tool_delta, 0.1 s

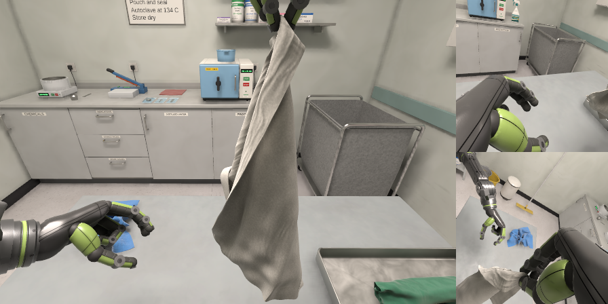R 50 -14 276, -1 100 1, -96 -1 27, 0, tips 17 32 123, 23 46 124, 5 42 123, -10 43 56, -22 42 51. L -155 316 259, 77 64 -1, -10 11 -99, 45, tips 15 -17 124, 24 -77 125, 7 -77 125, -10 -40 66, -22 -40 60. Base. Head 0 28. Camera 1368, 0 47 88, 100 0 0

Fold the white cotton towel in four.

R498500500500500488500t501525490i496488495m499491495r500500500l501499500 L500500500500500500499t500500500m500500500r500500500l500500500 B500500500
